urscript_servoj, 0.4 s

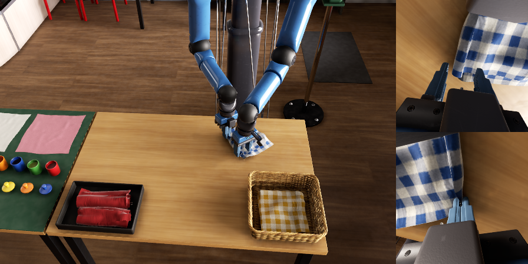R joints -19 -12 100 -1 -85 -8, 358 -124 21, 7 0 -100, 46 -89 3, 3. L joints -35 22 61 3 -84 -118, 469 -65 34, -4 -3 -100, -47 88 -1, 48. Torso joints 768. Base. Camera 1440 -243 1156, -70 -1 -72, 3 100 -3
servoj([-0.3376, -0.2066, 1.7499, -0.0240, -1.4801, -0.1430]) # right
rq_move(246) # right
servoj([-0.6040, 0.3858, 1.0723, 0.0443, -1.4706, -2.0515]) # left
rq_move(124) # left
set_torso([0.768])
set_base([0.000, 0.000, 0.0000])

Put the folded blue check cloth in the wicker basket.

servoj([-0.3383, -0.2064, 1.7497, -0.0249, -1.4802, -0.1428]) # right
rq_move(250) # right
servoj([-0.5745, 0.4230, 1.0192, 0.0115, -1.4658, -2.0852]) # left
set_base([0.000, 0.000, -0.0001])
